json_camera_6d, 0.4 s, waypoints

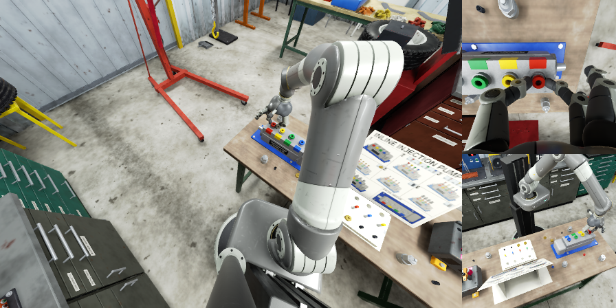R 239 -172 859, -2 47 88, -71 -63 32, 22, tips 0 -24 175, 30 95 177, 0 21 177, -30 94 176. Base. Camera 819, 0 -49 -87
{"arm": {"position": [0.239, -0.172, 0.859], "rotation": [-0.701, 0.624, -0.346, -0.713, -0.626, 0.316], "gripper": 0.022, "thumb": [0.000, -0.024, 0.175], "index": [0.030, 0.095, 0.177], "middle": [0.000, 0.021, 0.177], "ring": [-0.030, 0.094, 0.176]}, "base": [0.000, 0.000, 0.000]}

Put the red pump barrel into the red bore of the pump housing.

{"arm": {"position": [0.239, -0.173, 0.857], "rotation": [-0.701, 0.624, -0.346, -0.713, -0.626, 0.315], "gripper": 0.030, "thumb": [0.000, -0.029, 0.175], "index": [0.030, 0.095, 0.177], "middle": [0.000, 0.025, 0.178], "ring": [-0.030, 0.094, 0.176]}, "base": [0.000, 0.000, 0.000]}
